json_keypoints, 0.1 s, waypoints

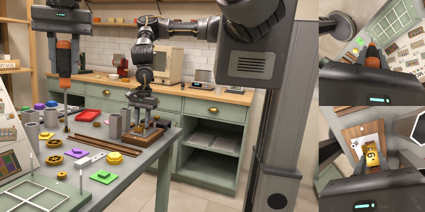R 403 -64 68, 0 0 -100, 98 -22 0, 35. L 460 400 329, 0 0 -100, 93 37 0, 29. Base. Camera 161 867 388, 18 -95 -24, -98 -20 7
{"right": {"points": [402.9, -64.2, 187.9, 376.0, -57.9, 68.0, 429.8, -70.0, 67.9]}, "left": {"points": [459.9, 399.5, 449.1, 482.4, 408.9, 329.1, 436.9, 391.0, 329.1]}, "base": [0.0, 0.0, 0.000]}

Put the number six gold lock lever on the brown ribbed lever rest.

{"right": {"points": [403.1, -64.3, 191.9, 393.2, -61.8, 72.0, 412.7, -66.2, 71.9]}, "left": {"points": [460.6, 400.1, 448.6, 469.6, 404.0, 328.5, 450.7, 396.8, 328.6]}, "base": [-0.1, 0.0, 0.000]}
